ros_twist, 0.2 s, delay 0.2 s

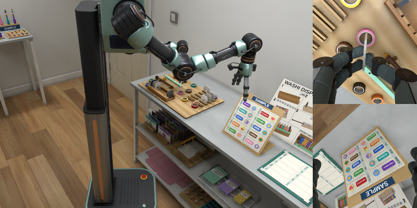R 594 -113 306, 0 0 -100, 0 100 0, 126, tips 0 -75 146, 12 74 147, -12 74 147. L 385 342 109, 7 4 -100, -98 20 -6, 0, tips 0 6 145, 12 -7 146, -12 -8 146. Base. Camera 115 -1217 943, 6 84 -55, 100 -5 4

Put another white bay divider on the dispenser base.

right_twist: {linear: {x: 0.000, y: 0.000, z: 0.000}, angular: {x: 0.00, y: 0.00, z: 0.00}}
right_gripper: {position: 0.126}
right_thumb: {thumb_x: 0.000, thumb_y: 0.000, thumb_z: 0.000}
right_index: {index_x: 0.000, index_y: 0.000, index_z: 0.000}
right_middle: {middle_x: 0.000, middle_y: 0.000, middle_z: 0.000}
left_twist: {linear: {x: -0.231, y: 0.024, z: 0.002}, angular: {x: 0.11, y: -0.07, z: -1.25}}
left_gripper: {position: 0.000}
left_thumb: {thumb_x: 0.000, thumb_y: 0.000, thumb_z: 0.000}
left_index: {index_x: 0.000, index_y: 0.000, index_z: 0.000}
left_middle: {middle_x: 0.000, middle_y: 0.000, middle_z: 0.000}
cmd_vel: {linear: {x: 0.000, y: 0.000}, angular: {z: 0.00}}
